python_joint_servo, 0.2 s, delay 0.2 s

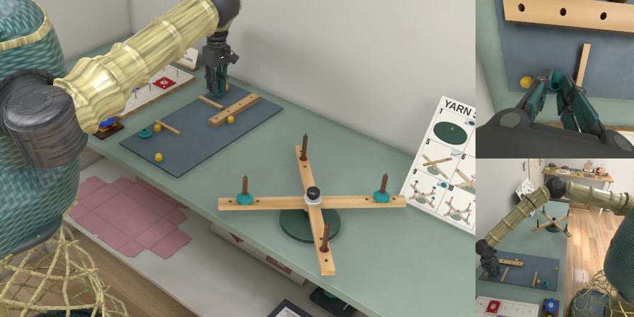R joints 103 -13 46 62 -51 -58 -32, 805 264 50, 0 0 -100, -100 -1 0, 20. Torso joints 687. Base. Camera -237 -1224 1109, 49 63 -60, 80 -59 2
arm.servo_j([1.791, -0.229, 0.796, 1.084, -0.898, -1.007, -0.563])
arm.gripper.move(0.020)
torso.move(0.687)
base.move(0.000, 0.000, 0.000)

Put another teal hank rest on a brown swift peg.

arm.servo_j([1.922, -0.086, 0.795, 1.345, -0.926, -0.947, -0.500])
arm.gripper.move(0.001)
